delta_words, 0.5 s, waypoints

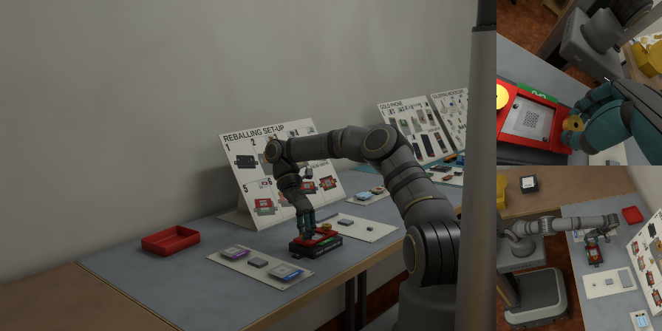R 120 434 1099, 1 100 0, 34 0 -94, 17, tips 13 24 104, 19 54 105, 4 55 104. Base. Camera 487, -1 23 97, 100 5 0

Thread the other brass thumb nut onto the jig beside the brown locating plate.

R left 1 near 3 cw 64 tipleft 1 close 15t501515496i498489496m500496499 B500500500
